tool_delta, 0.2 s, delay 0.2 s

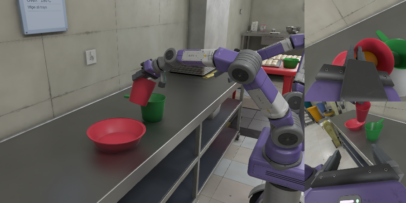R 374 344 1330, -82 35 -44, -49 -4 87, 94. L -78 307 1177, -76 50 41, 64 50 58, 12. Camera 895, 0 34 94, 100 1 0

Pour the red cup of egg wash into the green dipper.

R500500500 L536530528523497525488
